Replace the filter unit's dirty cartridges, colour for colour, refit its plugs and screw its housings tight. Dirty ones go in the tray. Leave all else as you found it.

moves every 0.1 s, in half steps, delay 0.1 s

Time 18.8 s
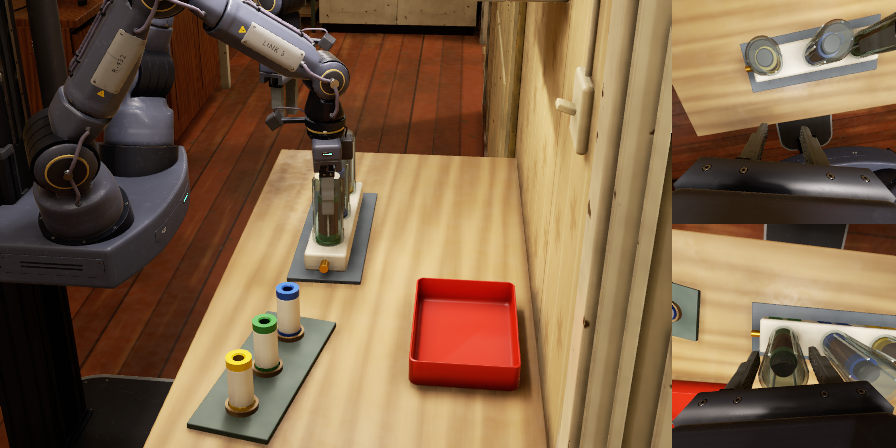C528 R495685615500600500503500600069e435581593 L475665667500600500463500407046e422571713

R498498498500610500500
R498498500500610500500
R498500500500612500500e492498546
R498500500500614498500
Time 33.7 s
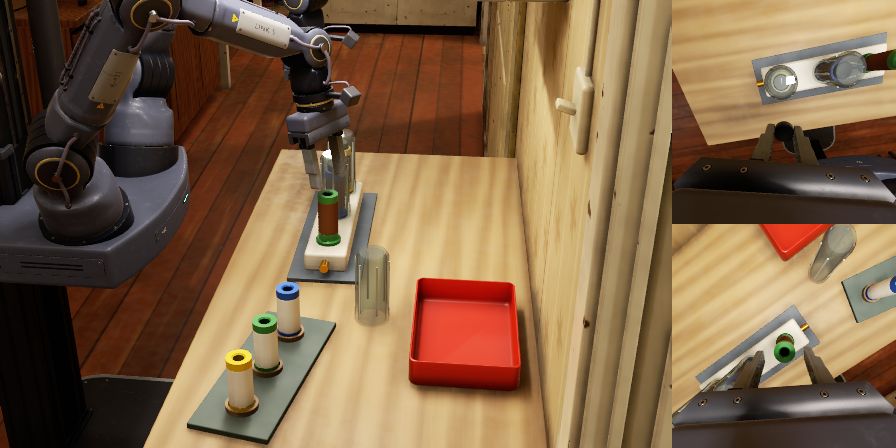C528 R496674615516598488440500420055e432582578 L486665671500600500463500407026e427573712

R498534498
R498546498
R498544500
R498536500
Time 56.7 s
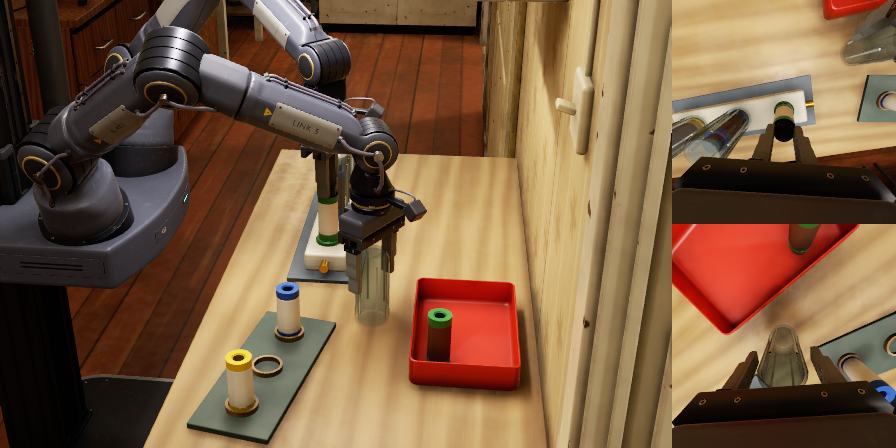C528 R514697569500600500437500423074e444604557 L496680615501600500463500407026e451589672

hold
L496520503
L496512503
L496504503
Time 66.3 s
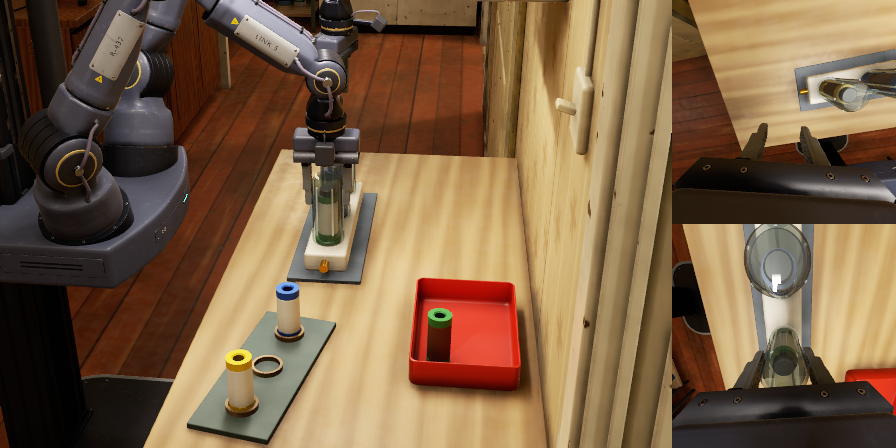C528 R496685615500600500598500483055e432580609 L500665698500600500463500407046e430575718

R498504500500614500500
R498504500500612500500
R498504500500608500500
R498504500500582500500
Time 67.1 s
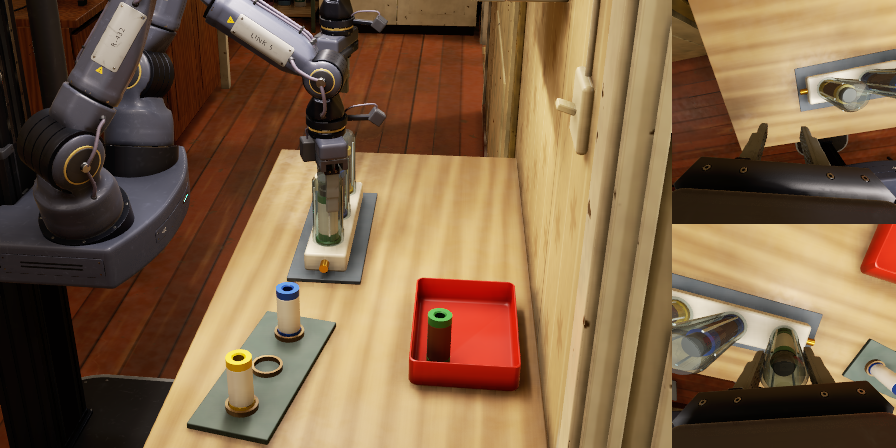C528 R496685615500600500523500403055e430583624 L500665698500600500463500407046e430575718

R498502500500500500514
hold
hold
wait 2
R498500500
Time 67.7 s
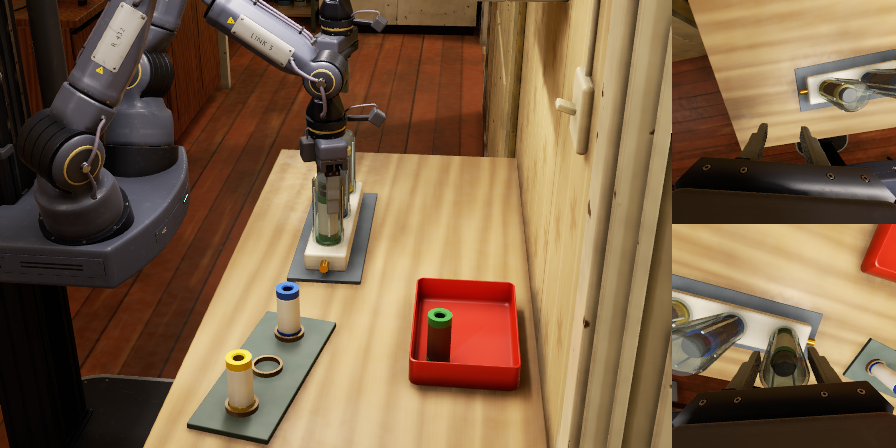C528 R496685615500600500523500403069e431584625 L500665698500600500463500407046e430575718

R498498500500498500500
R498498500500484500500
R498498498500464500500
R498500498502432500500
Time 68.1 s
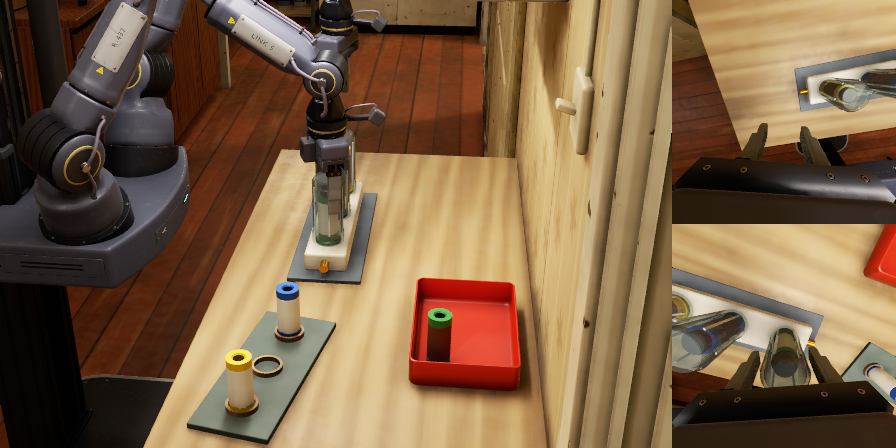C528 R496685616500600500530500405069e431583624 L500665698500600500463500407046e430575718

R498500498502404500500
R498498498500392500500
R498498500500390500500
R498498500500390500500
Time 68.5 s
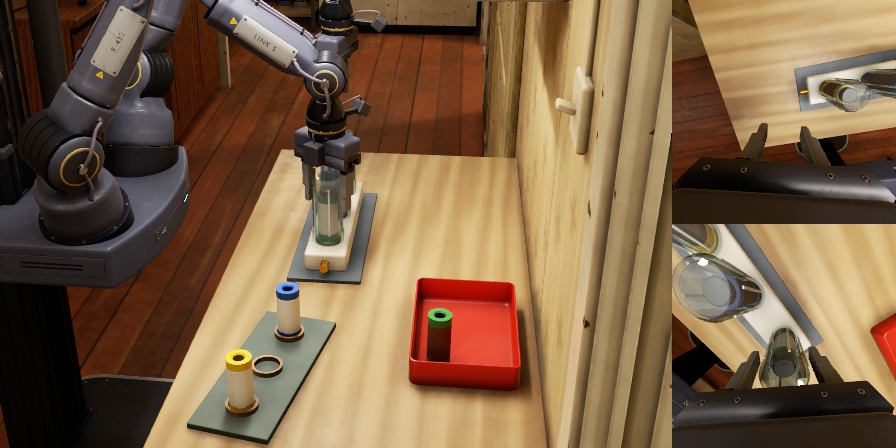C528 R496685615500600500585500447069e432581616 L500665698500600500463500407046e430575718

R498498498500390500500
R498498498500390500500
R498500500502388500500
R498500500502388500500
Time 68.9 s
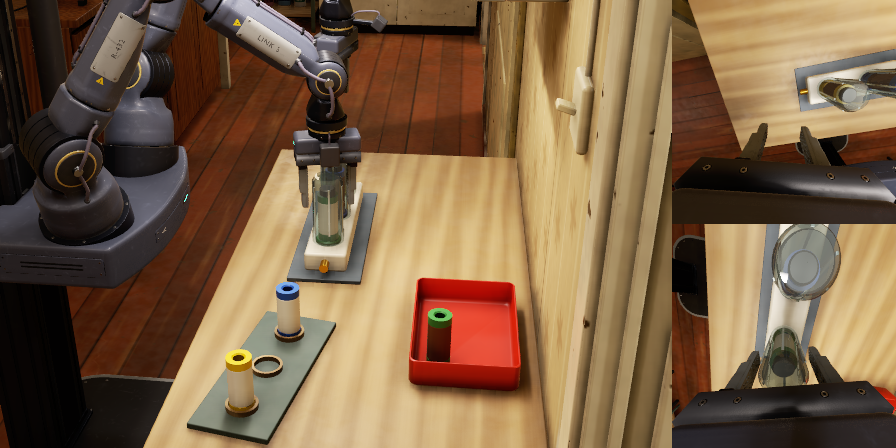C528 R496685615500600500597500525069e433580607 L500665698500600500463500407046e430575718

R498498498500390500500
R498498498500390500500
R498498500500392500500
R498500500500388500500
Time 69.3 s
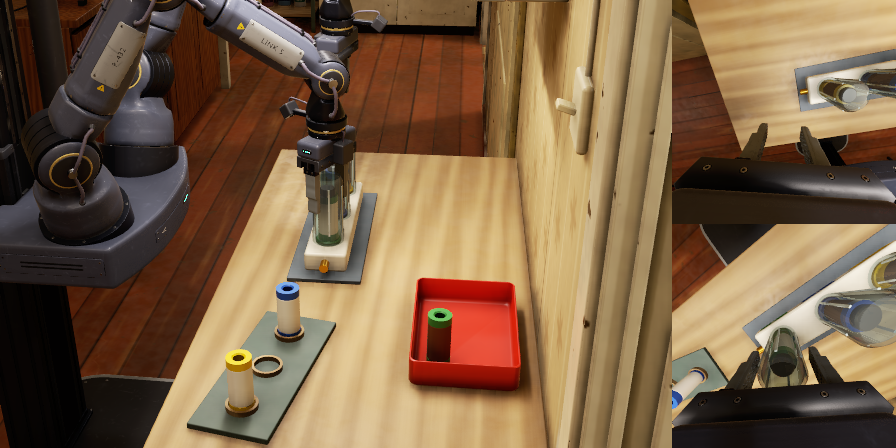C528 R496685615500600500549500587069e434581599 L500665698500600500463500407046e430575718

R498500498500388500500
R498498498500388500500
R498498498500388500500
R498500500500388500500
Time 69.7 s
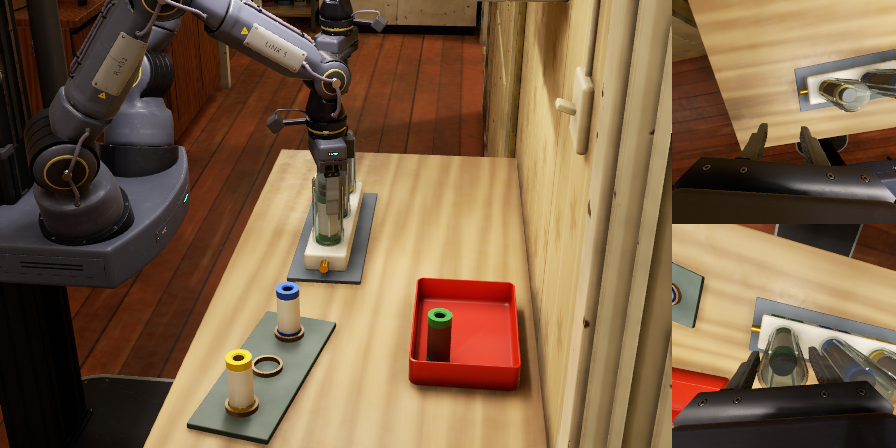C528 R496685615500600500468500595069e436582591 L500665698500600500463500407046e430575718

R498500500500390500500
R498498500500390500500
R498498498500392500500
R498498498500388500500
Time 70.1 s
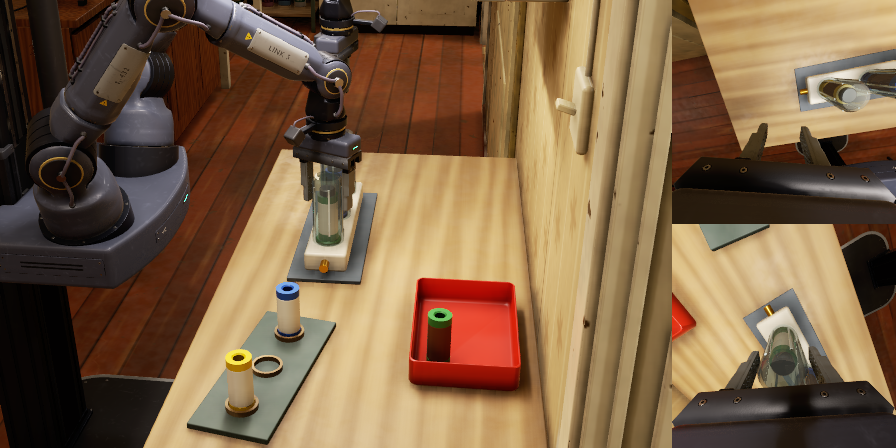C528 R496685616500600500409500542069e437584585 L500665698500600500463500407046e430575718

R498500498500388500500
R498500500500388500500
R498500500500390500500
R500498500502388500500
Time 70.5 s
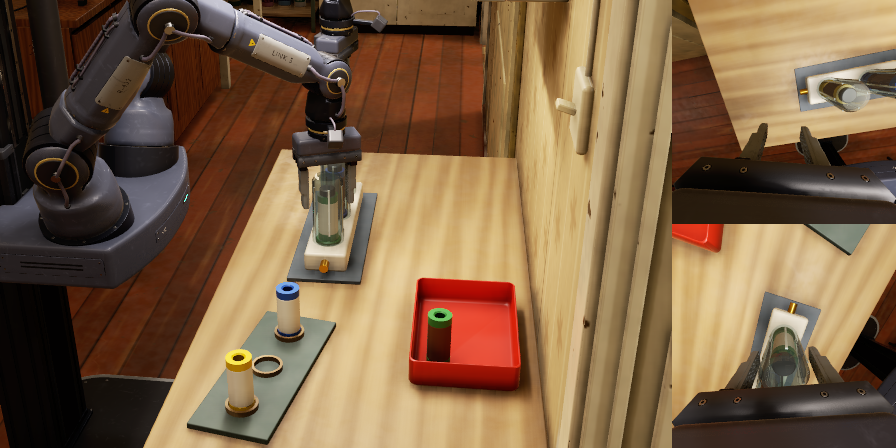C528 R496685615500600499407500463069e439587579 L500665698500600500463500407046e430575718

R498498498502388500500
R498500498500390500500
R498500500500390500500
R498498500500388500500
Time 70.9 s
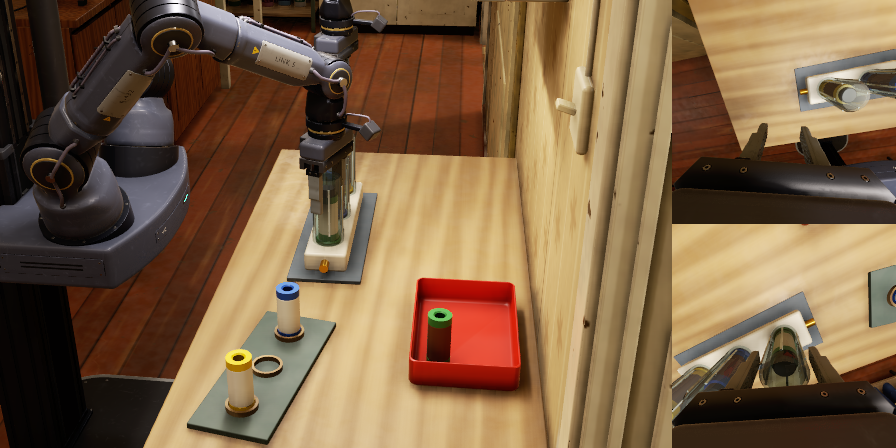C528 R496685615500600500465500407069e441591573 L500665698500600500463500407046e430575718

R498498500500396500460
R498500500500420500460
R498500500502446500460
R498498498502474500500
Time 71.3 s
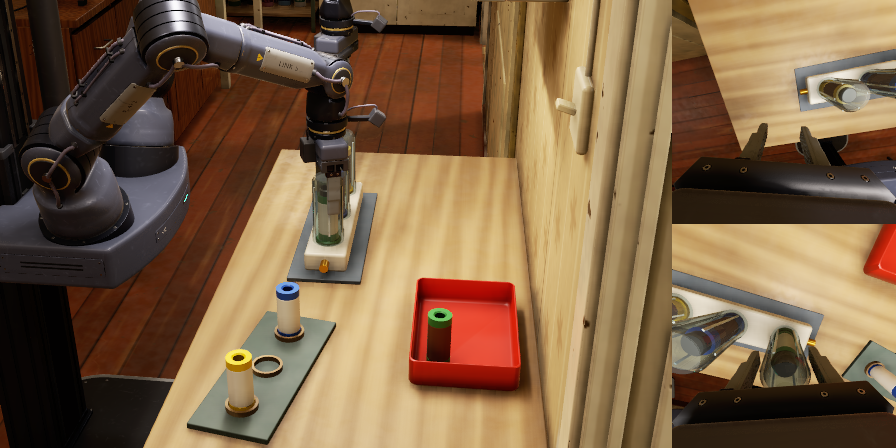C528 R496685616500600500530500405062e442594568 L500665698500600500463500407046e430575718

R498498500500492500460
R498498500500500500490
R498498500500500500490
R498498500500500500490
R498498500500504500500
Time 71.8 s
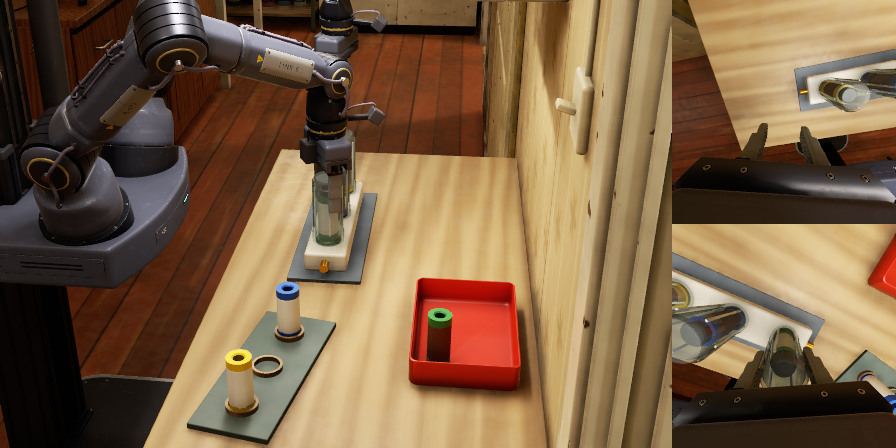C528 R496685615500600500537500407054e442595567 L500665698500600500463500407046e430575718

R498500500500518500500
R498502500500536500500
R498502500500568500500
R498502502500594500500
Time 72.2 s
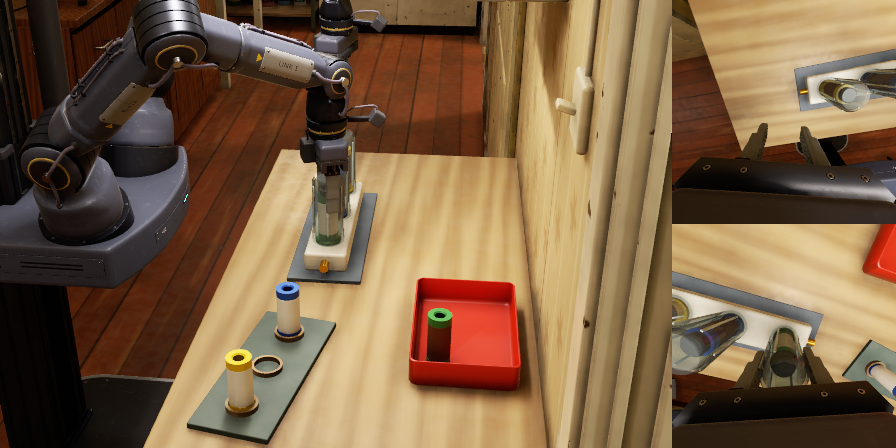C528 R496685615500600500519500402054e442594568 L500664698500600500463500407046e430575718

R498502502500608500500
R498502502500610500500
R498500502500612500500
R498500502500612500500
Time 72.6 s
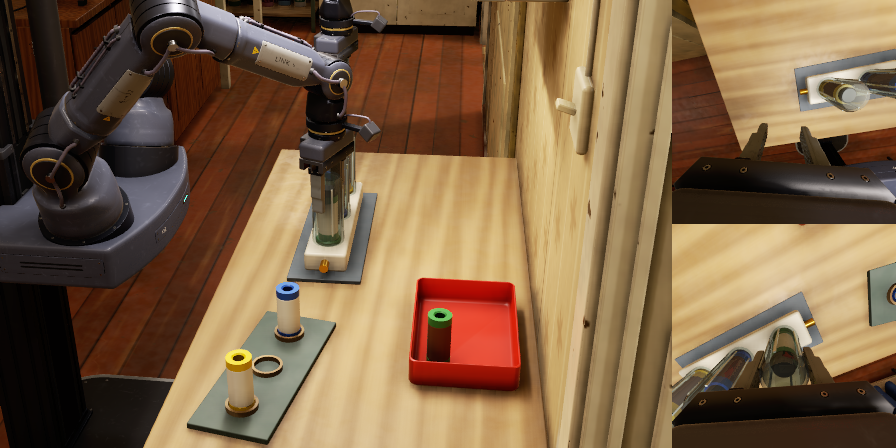C528 R496685615500600500444500417054e441591573 L500665698500600500463500407046e430575718

R498500502500612500500
R498500502500612500500
R498500502498614500500
R498500502498610500500
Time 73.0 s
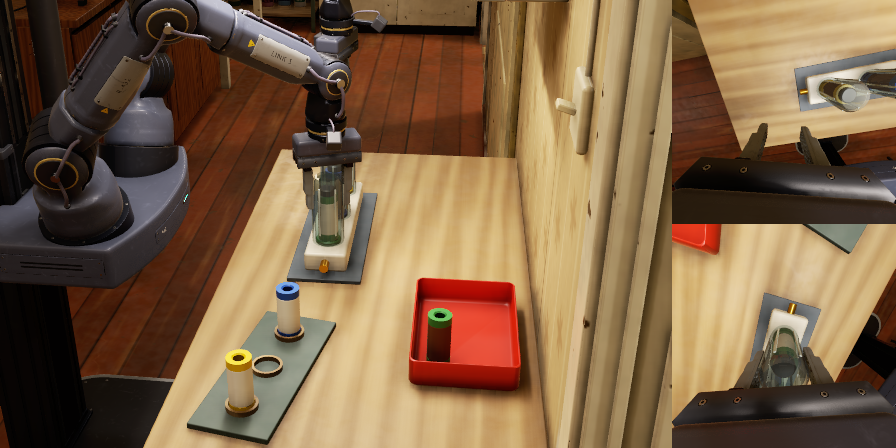C528 R496685615500600500401500485054e439587579 L500665698500600500463500407046e430575718

R498500502500610500500
R498500502500612500500
R498500502500614502500
R498500502500612502500
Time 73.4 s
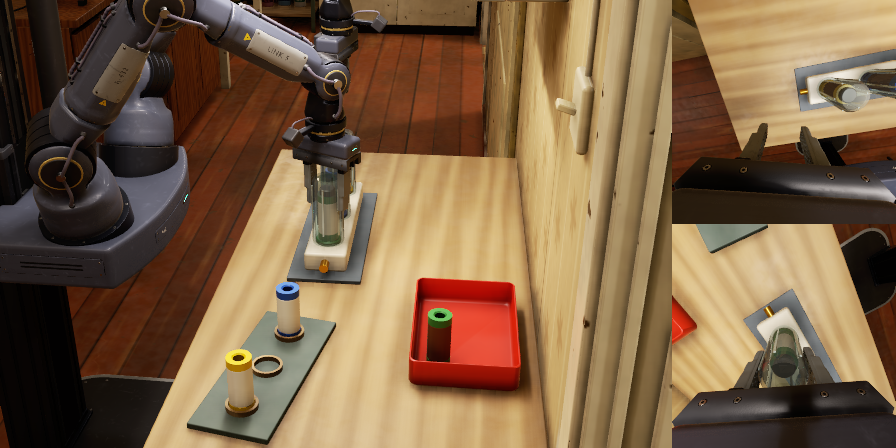C528 R496686615500600500421500561054e437584585 L500665698500600500463500407046e430575718

R498500502500614502500
R498498502500614502500
R498498502500612502500
R500498502500614502500
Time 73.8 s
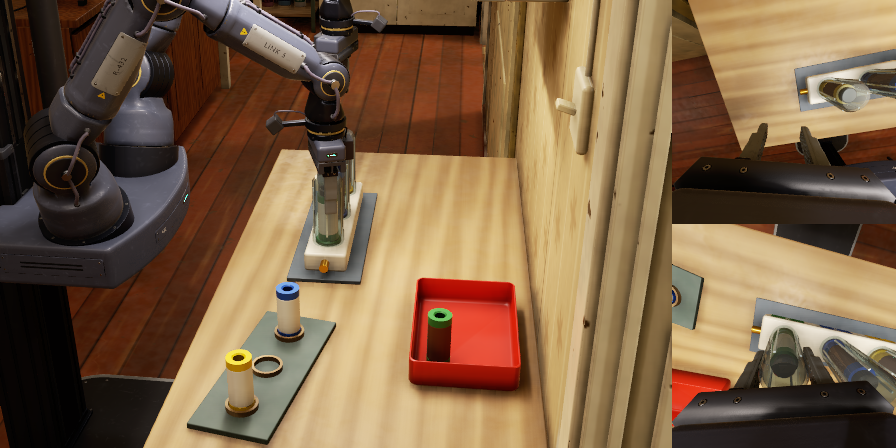C528 R496686615500600500491500600054e436582591 L500665698500600500463500407046e430575718

R500498502500612502500
R500498502500610502500
R500498502500610500500
R500498502500614500500
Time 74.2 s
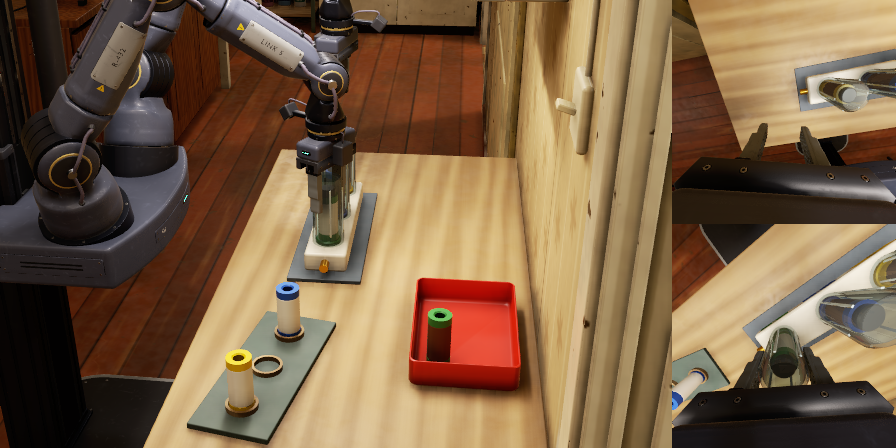C528 R496686615500600500566500575054e434581599 L500665698500600500463500407046e430575718

R500498502502614500500
R500498500502612500500
R500498500500614500500
R498496500500614500500
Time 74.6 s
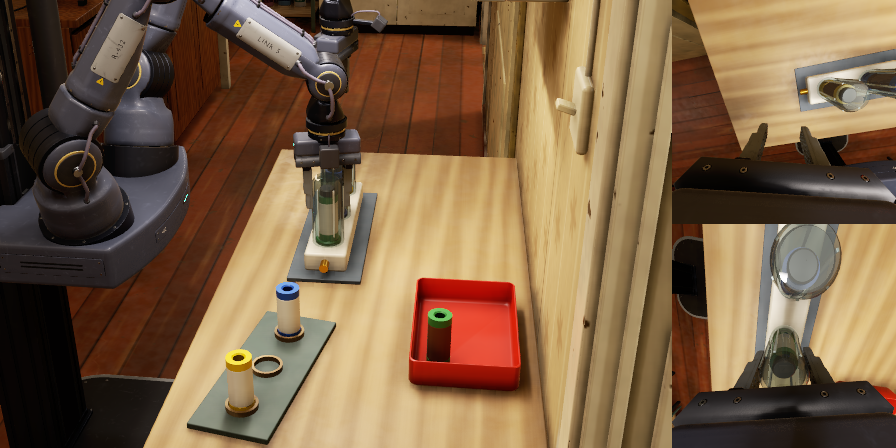C528 R496686615500600500600500503054e433581607 L500665698500600500463500407046e430575718

R498496500500612500500
R498496500500610500500
R498496500500612500500
R498496500500608500500
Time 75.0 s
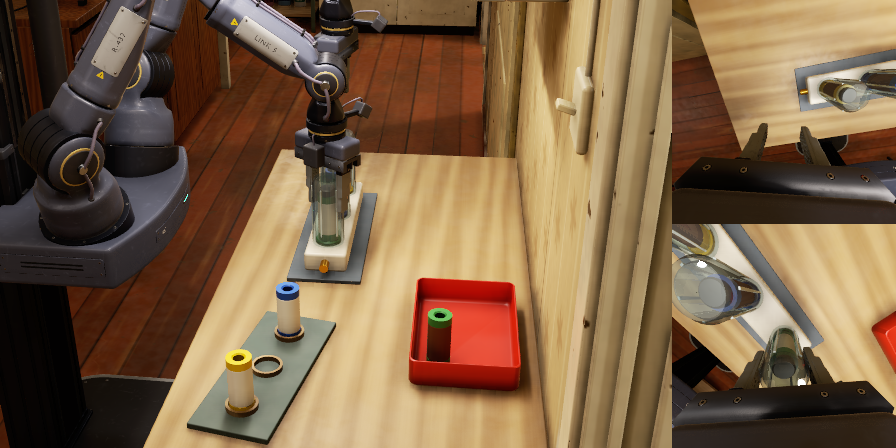C528 R496686615500600500569500428054e432582616 L500665698500600500463500407046e430575718

R498498500500582500500
R498498500500556500500
R496498501500536500490
R494498499500520500490
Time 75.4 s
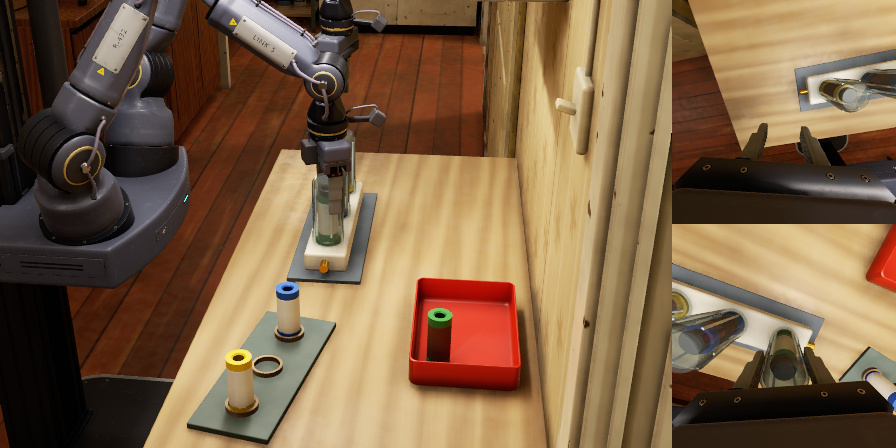C528 R496686615500600500529500404056e431583623 L500665698500600500463500407046e430575718

R494498499500510500490
hold
hold
hold
R494500499500508500517
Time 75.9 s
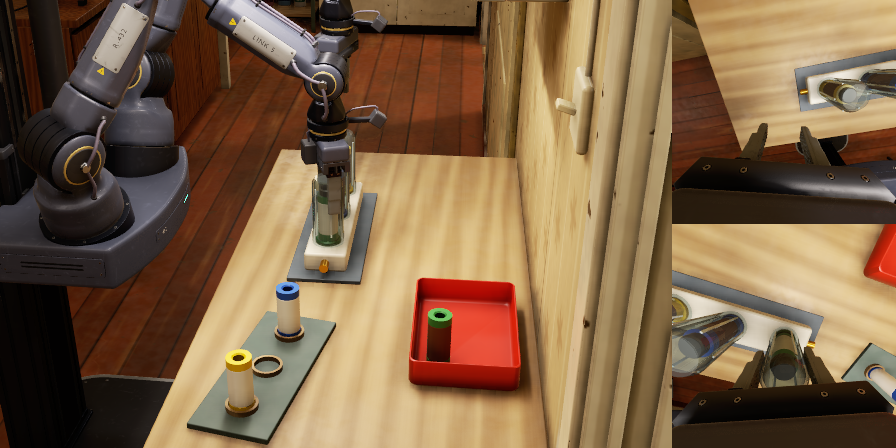C528 R496686615500600500526500404055e431584624 L500665698500600500463500407046e430575718

hold
hold
R498500498
R498492498
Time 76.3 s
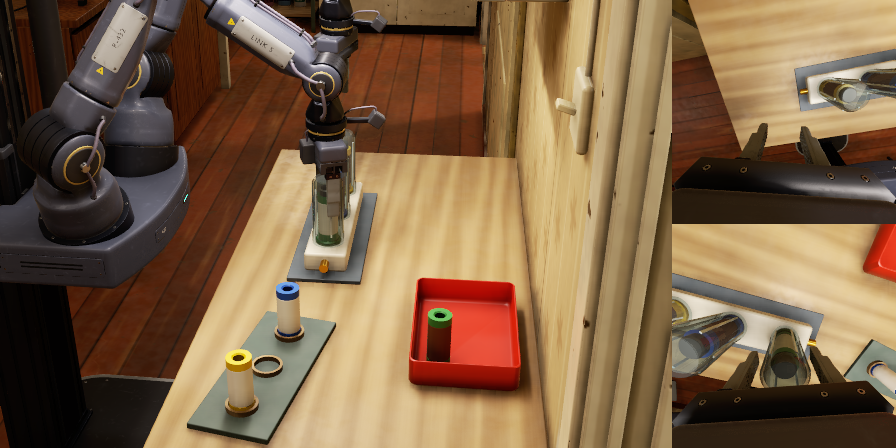C528 R496686615500600500523500403072e431584624 L500665698500600500463500407046e430575718

R498482498
R498466498
R498446500
R498438500
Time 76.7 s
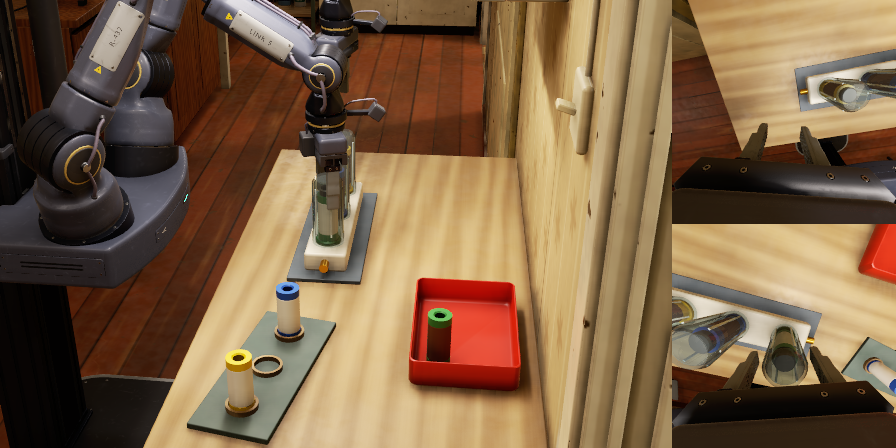C528 R496681615500600500523500403072e429582624 L500665698500600500463500407046e430575718

R498446502
R501456518500498500500
R503466546500496500500
R505478570500494500500
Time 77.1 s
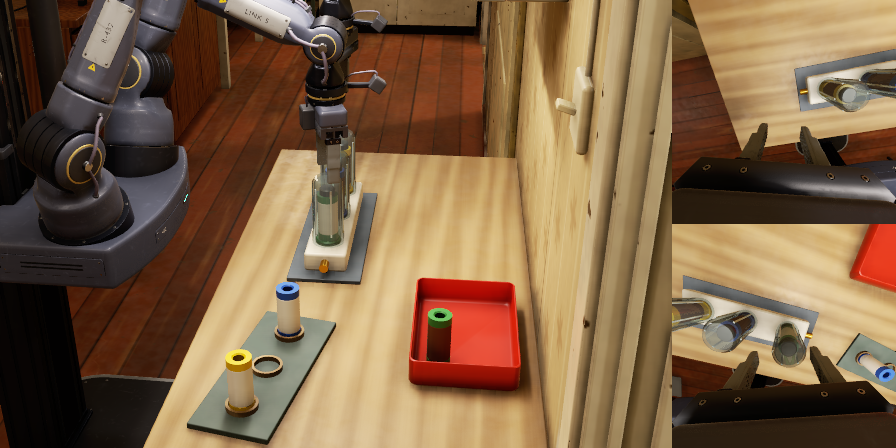C528 R496670618500600500524500403072e425579623 L500665698500600500463500407046e430575718

R506486588500492500500e500522553
R506494586500494500500e502526557
R505498572500494500500e504522542
R503500550
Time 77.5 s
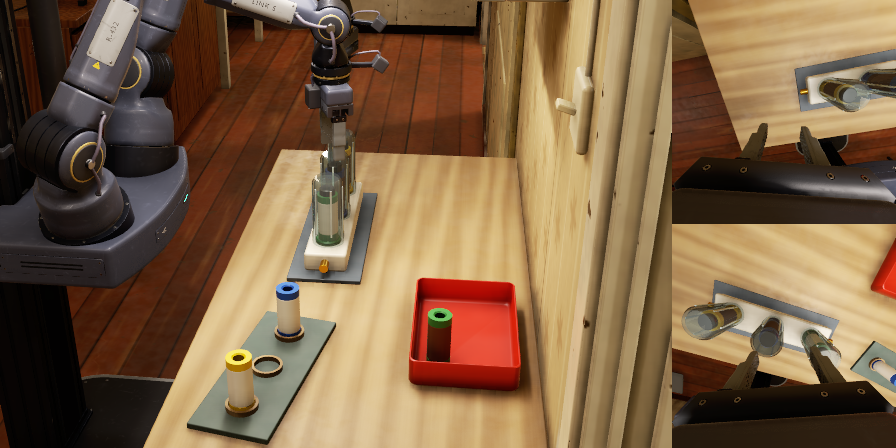C528 R498668636500600500528500404072e424583632 L500665698500600500463500407046e430575718

R501500526
R498500513
hold
hold
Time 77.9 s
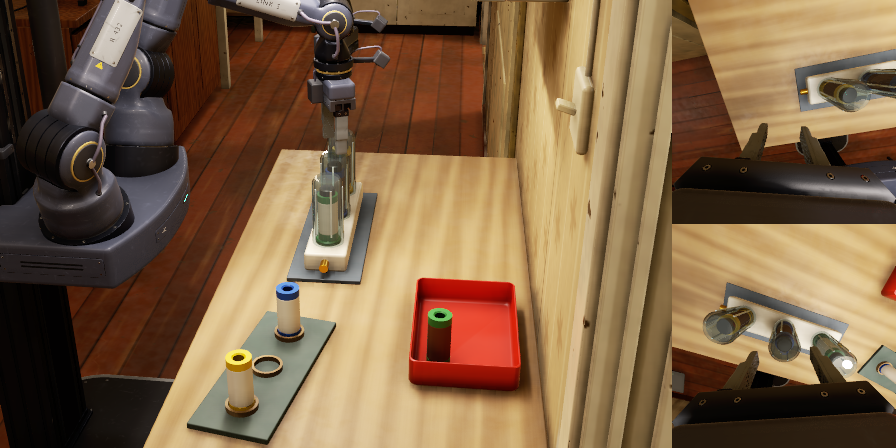C528 R499668642500600500529500404072e424585635 L500665698500600500463500407046e430575718

hold
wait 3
R497510496
R497524496
R499546496
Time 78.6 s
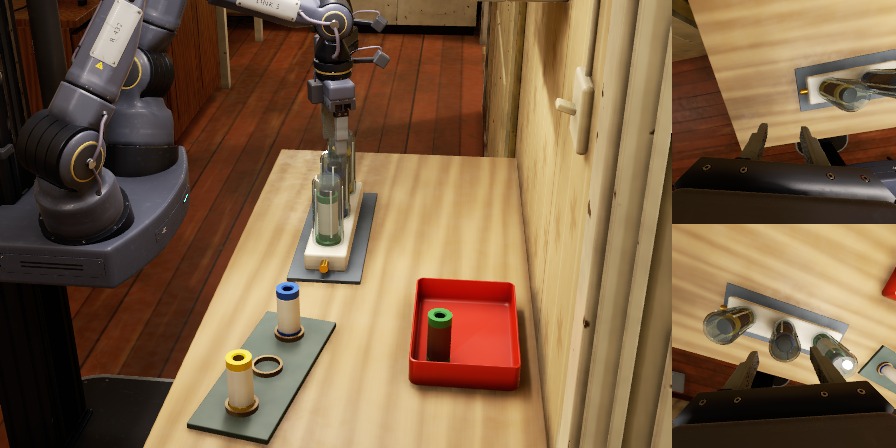C528 R499669642500600500529500404072e424585635 L500665698500600500463500407046e430575718

R497560496
R497562496
R498552498
R498534498
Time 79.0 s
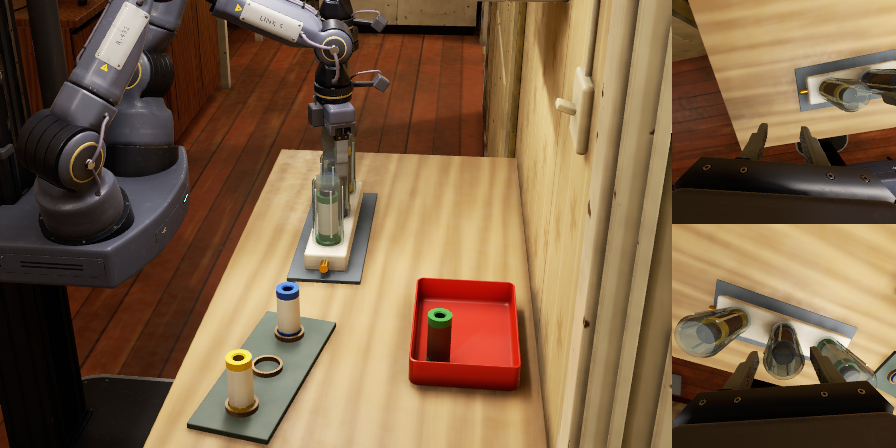C528 R499681641500600500529500404072e428588637 L500665698500600500463500407046e430575718

R498520498
hold
hold
R498498498500500500460
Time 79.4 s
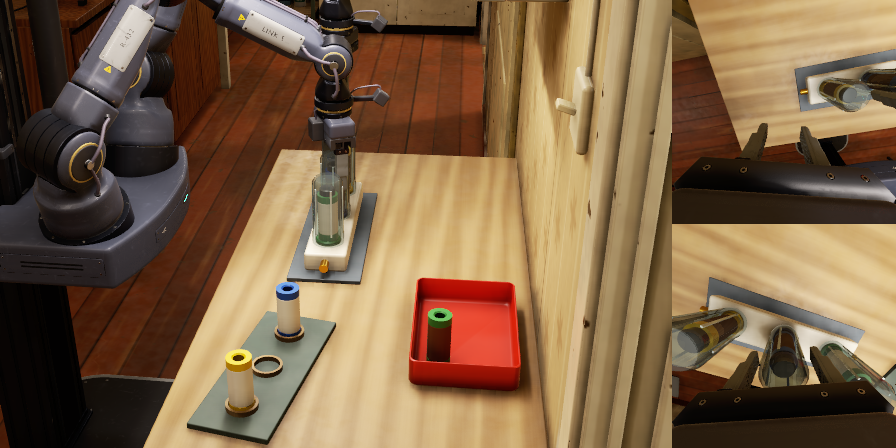C528 R499686641500600500529500404072e429590638 L500665698500600500463500407046e430575718

R498498498500500500460
R498498498500500500460
hold
R500498498500500500460
R500498498500500500490
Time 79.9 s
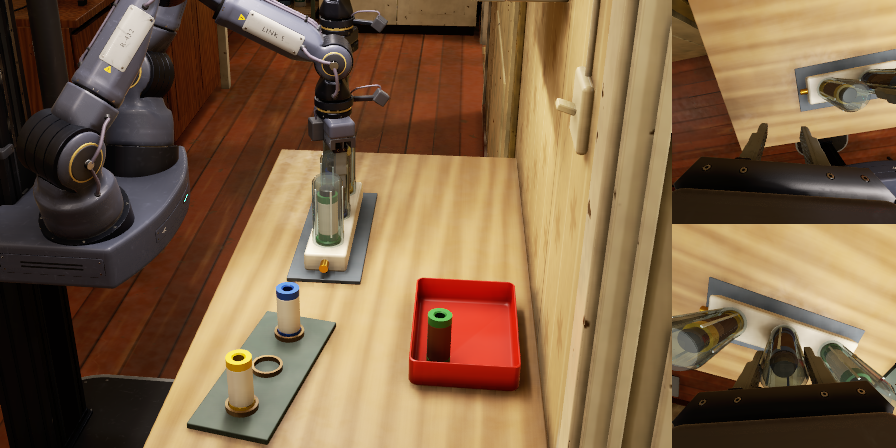C528 R498686641500600500529500404055e429590638 L500665698500600500463500407046e430575718

R500498498500496500490
R500498498500484500490
R500496498500464500500
R500496498500430500500
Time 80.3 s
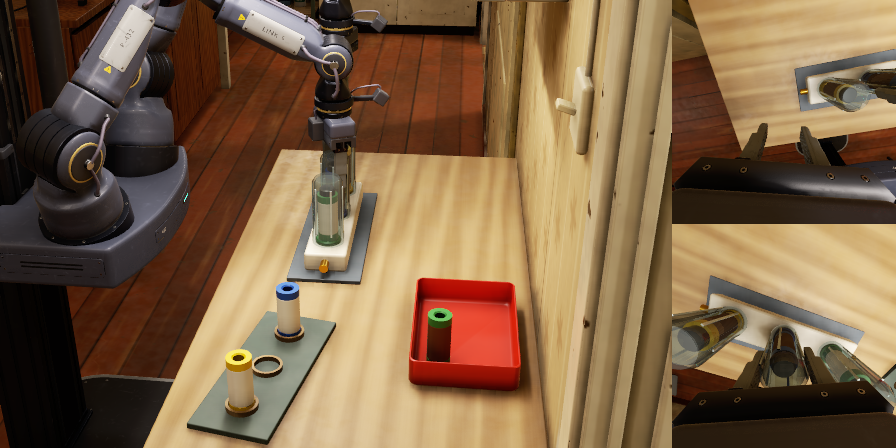C528 R498686641500600500533500406055e430590638 L500665698500600500463500407046e430575718

R500496498500400500500
R500496498500390500500
R498496498502386500500
R498496498500388500500
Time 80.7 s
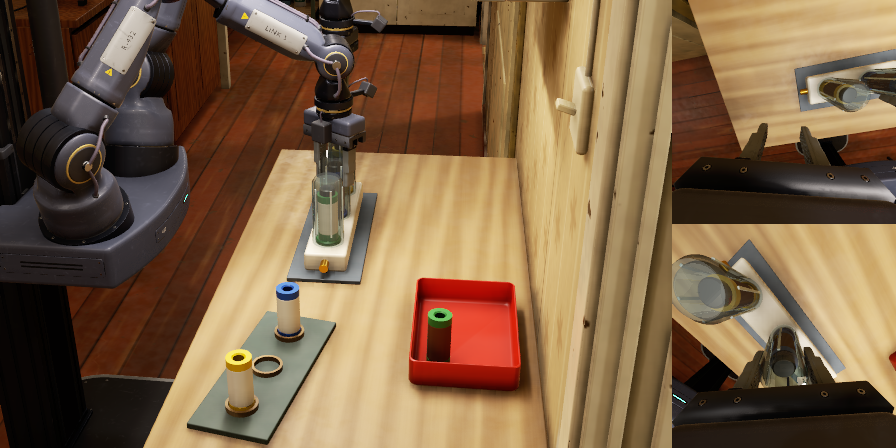C528 R499686641500600500582500443055e432587631 L500665698500600500463500407046e430575718

R498496498500390500500
R498496498500390502500
R498498498500388502500
R498498498500388502500
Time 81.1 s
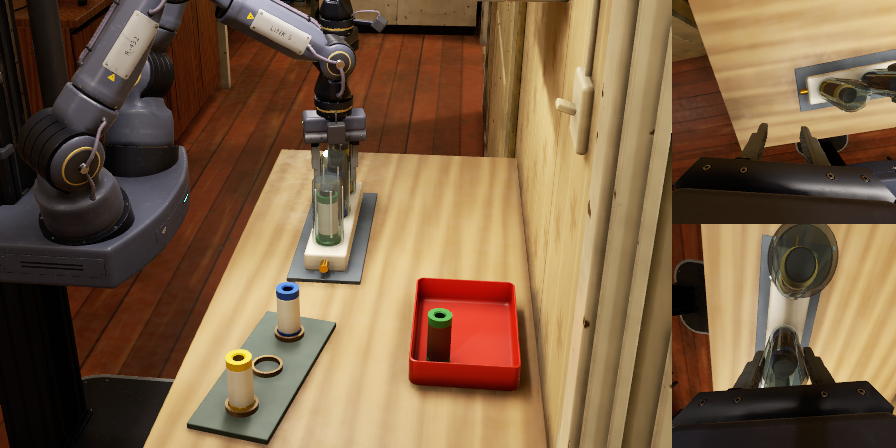C528 R499685641500600500598500522055e434585623 L500665698500600500463500407046e430575718

R498498498500390502500
R498498498500392502500
R498498498500390502500
R498498498500386502500
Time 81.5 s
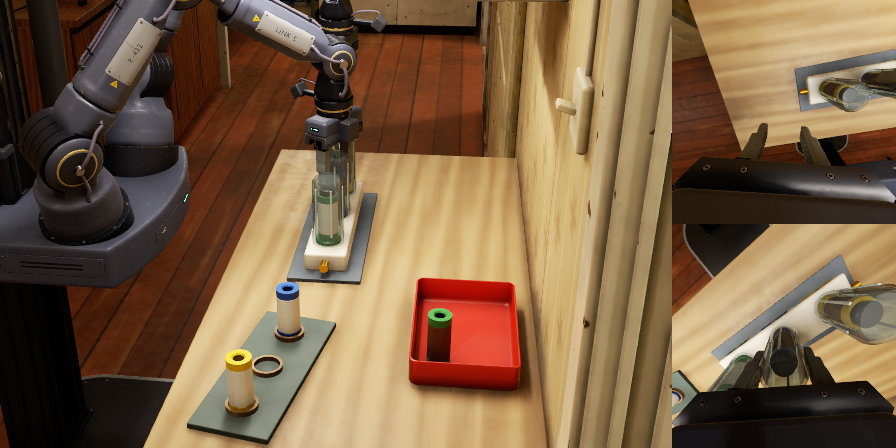C528 R499685641500600500552500586055e438585614 L500665698500600500463500407046e430575718

R498498498500388500500
R498498498500388500500
R498498498500388500500
R498498498500390500500
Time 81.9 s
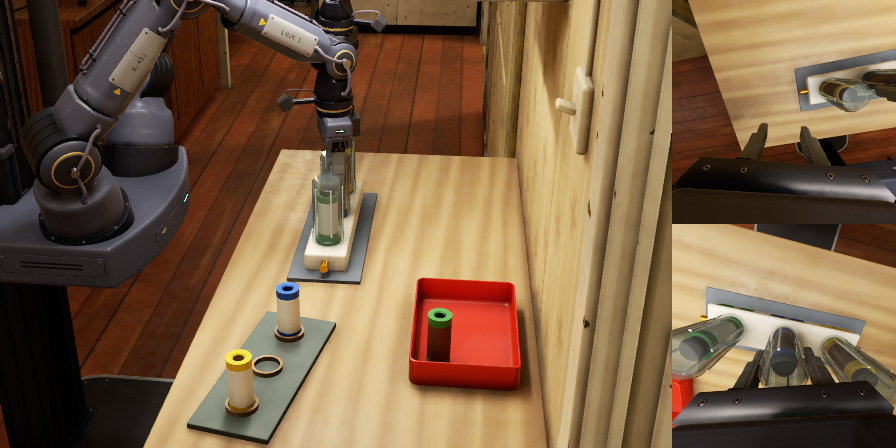C528 R499685641500600500471500596055e441586607 L500665698500600500463500407046e430575718

R497500496500388500500
R497500496500390500500
R497500496500390500500
R497500496500390500500
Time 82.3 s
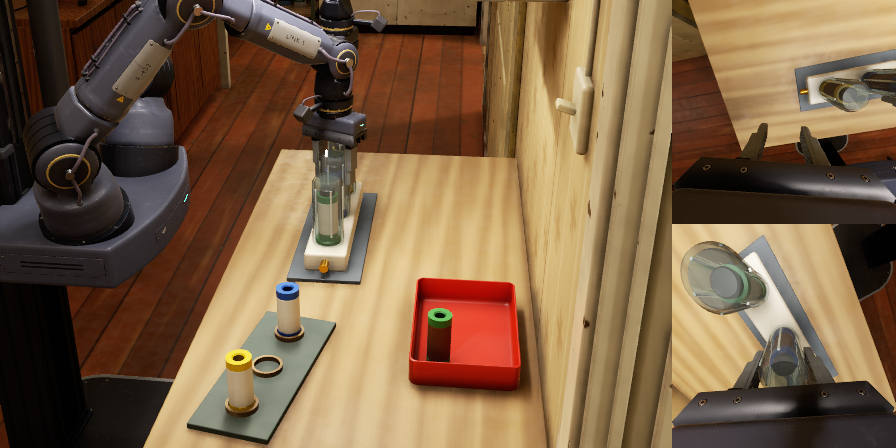C528 R499685641500600500410500545055e444588600 L500665698500600500463500407046e430575718

R497500496500390500500
R498500498500388500500
R498500498500388500500
R498500498500390500500
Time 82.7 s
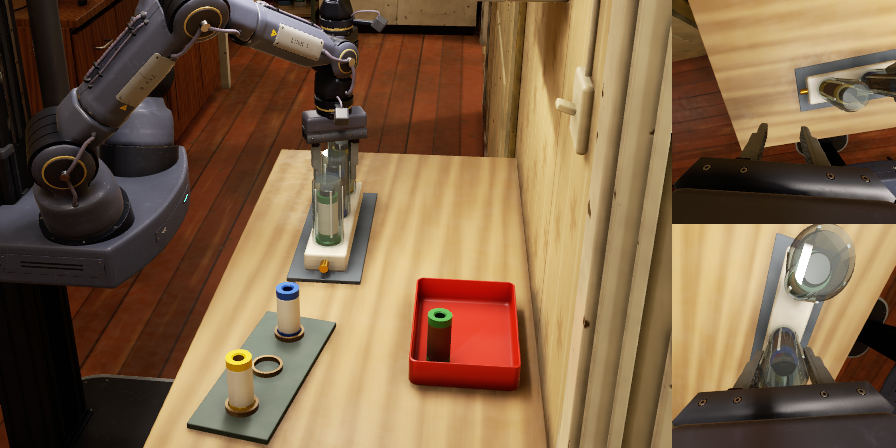C528 R499685641500600500406500465055e447591594 L500665698500600500463500407046e430575718

R498500498500390500500
R500500498500390500500
R500500498500390500500
R500502498500390500500
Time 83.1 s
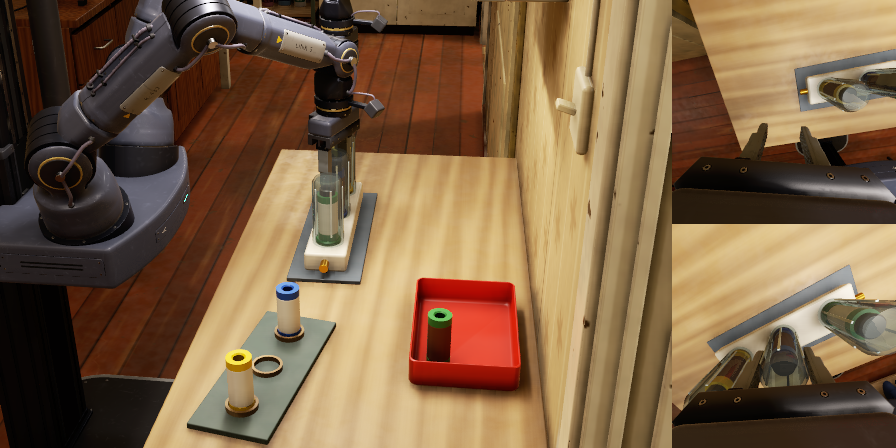C528 R499685641500600500461500408055e450595588 L500665698500600500463500407046e430575718

R500500498500392500500
R500500498500418500500
R498498498500448500514
R498498498500474500500
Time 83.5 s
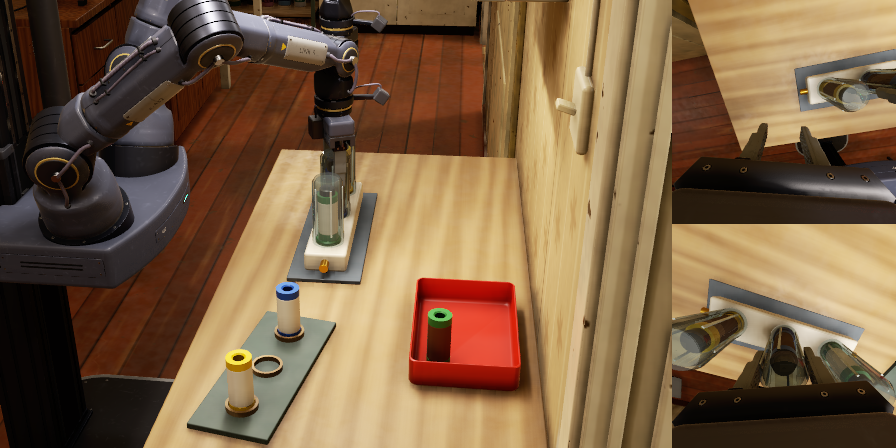C528 R499685641500600500533500405055e452599584 L500665698500600500463500407046e430575718

hold
hold
hold
hold
R498500500502516500500
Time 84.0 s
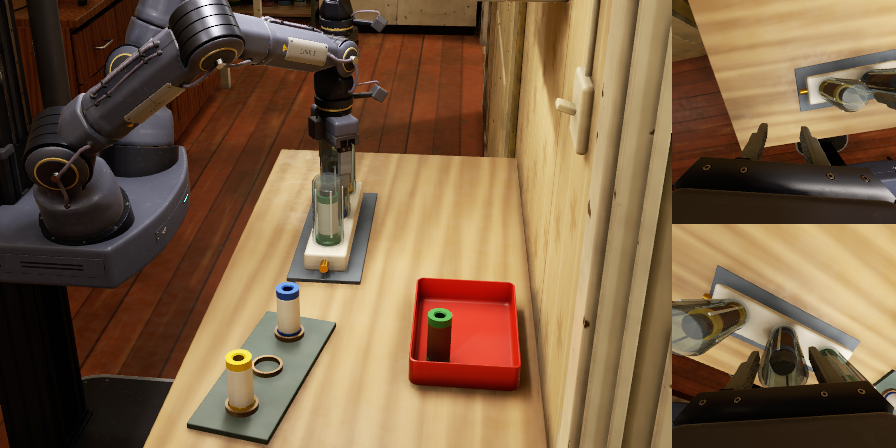C528 R499685641500600500543500410069e453599584 L500665698500600500463500407046e430575718

R498500500502538500500
R498498498500568500500
R498498498500596500500
R498498500500608500500
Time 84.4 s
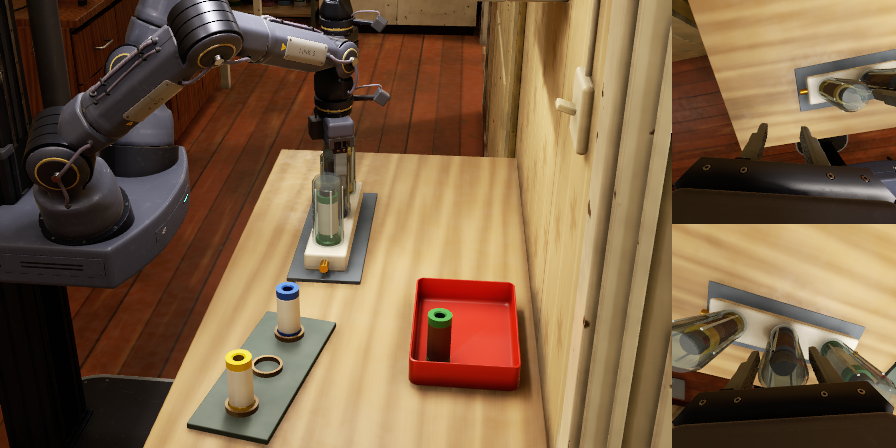C528 R499685641500600500517500401069e452598585 L500665698500600500463500407046e430575718

R498498500500610500500
R500498500498612500500
R500498498498614500500
R498498498500610500500
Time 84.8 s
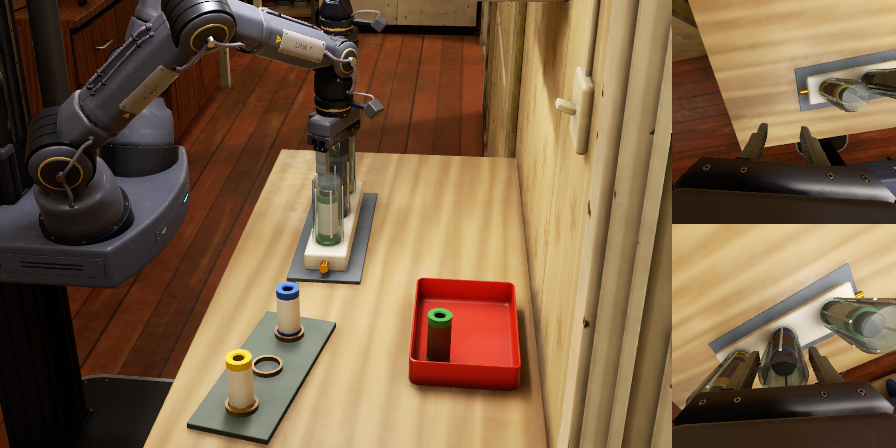C528 R499685641500600500441500419069e449594590 L500665698500600500463500407046e430575718

R498498498500610500500
R498500498500610500500
R498498500500612500500
R498498498500610500500
